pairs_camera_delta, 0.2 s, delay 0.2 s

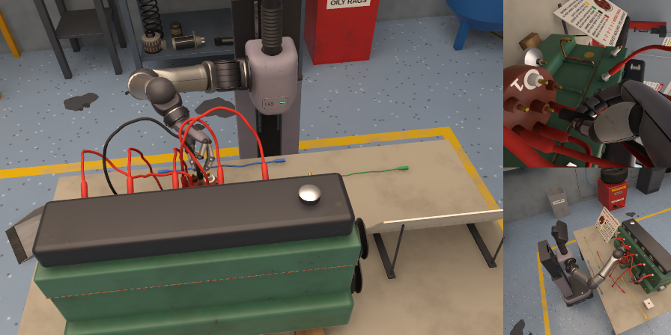R -134 0 1102, -7 99 10, 99 9 -14, 8, tips 14 36 103, 18 56 106, 5 57 107, -9 32 49. Base. Camera 1102, -4 -69 -72

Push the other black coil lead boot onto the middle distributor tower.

position x=-1 y=+11 z=+12 rotation rx=-1.9 ry=+1.6 rz=-1.5 grip=-8 thumb thumb_x=+1 thumb_y=+18 thumb_z=-9 index index_x=-1 index_y=-10 index_z=-3 middle middle_x=+0 middle_y=-11 middle_z=-4 ring ring_x=+0 ring_y=+1 ring_z=+1 | base forward=+0 left=+0 turn_left=+0.0
